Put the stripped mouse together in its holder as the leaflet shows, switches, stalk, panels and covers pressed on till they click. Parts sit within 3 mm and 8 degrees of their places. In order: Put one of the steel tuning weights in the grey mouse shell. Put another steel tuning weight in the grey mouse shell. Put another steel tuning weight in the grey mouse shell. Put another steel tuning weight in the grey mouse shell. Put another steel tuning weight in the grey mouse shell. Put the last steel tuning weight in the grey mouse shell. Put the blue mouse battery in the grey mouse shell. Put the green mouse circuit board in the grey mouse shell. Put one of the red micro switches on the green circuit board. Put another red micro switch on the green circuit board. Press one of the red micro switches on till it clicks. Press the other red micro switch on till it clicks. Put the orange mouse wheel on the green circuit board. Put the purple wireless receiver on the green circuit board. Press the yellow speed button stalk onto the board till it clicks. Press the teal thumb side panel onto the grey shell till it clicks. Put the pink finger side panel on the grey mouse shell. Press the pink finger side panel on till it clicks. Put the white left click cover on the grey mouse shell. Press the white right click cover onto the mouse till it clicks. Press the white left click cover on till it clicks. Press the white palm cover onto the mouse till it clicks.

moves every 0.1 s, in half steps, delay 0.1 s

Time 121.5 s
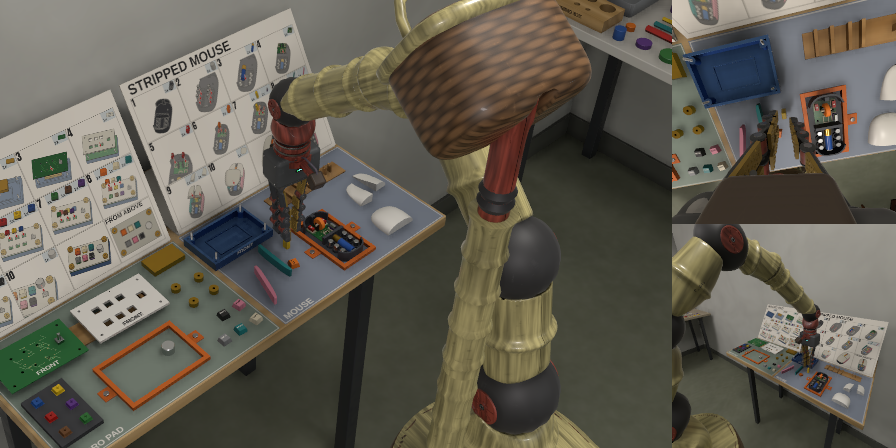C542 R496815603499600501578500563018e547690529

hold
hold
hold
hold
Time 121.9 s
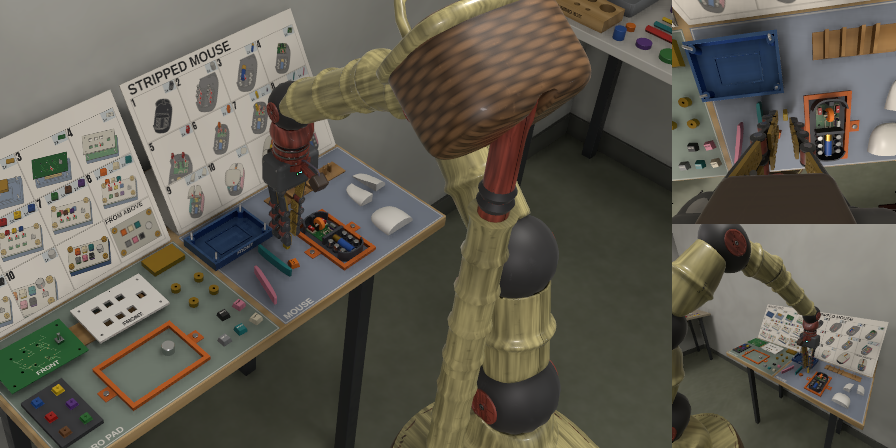C542 R496816603500600501576500565018e547690529

hold
R504498501
hold
R504498501
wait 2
R502506500500498500500
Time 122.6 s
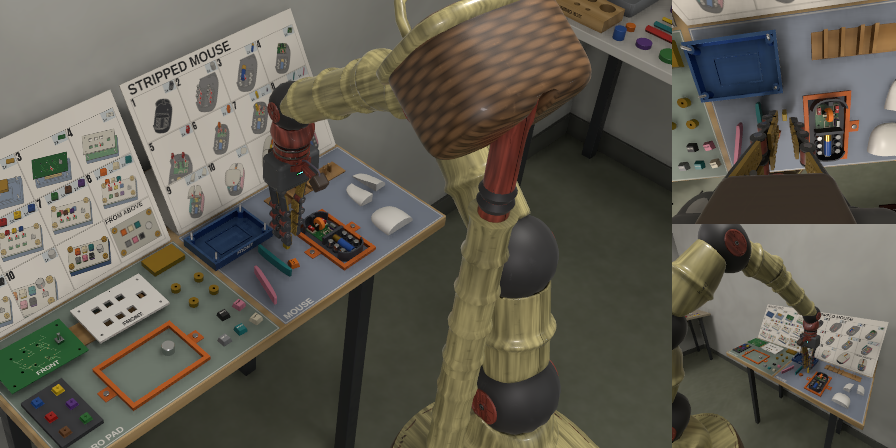C542 R496816603500600501576500565018e547690530

R502514502500496500500
R502516500
R502508500
hold
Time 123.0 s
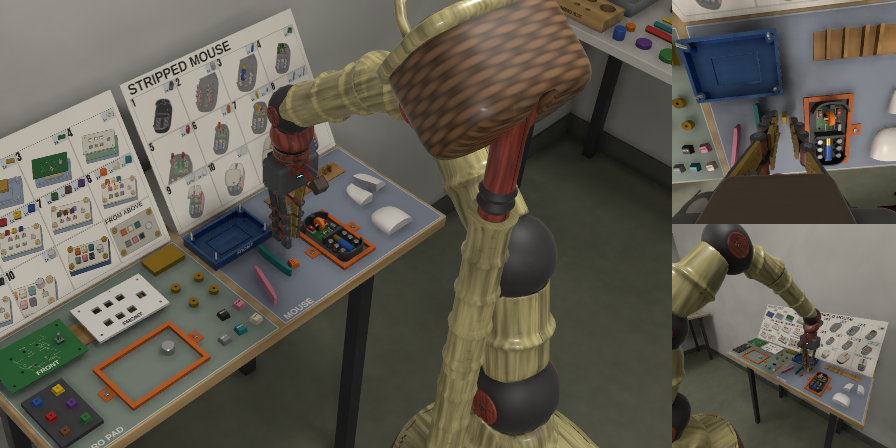C542 R496819603500600501575500566018e546691531

hold
R502498498500500500482
hold
hold
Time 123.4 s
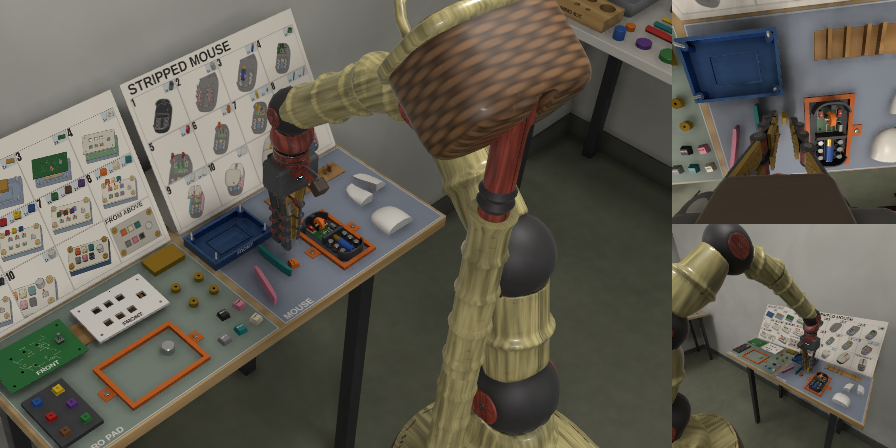C542 R496820603500600501575500566018e546691531

hold
hold
hold
hold
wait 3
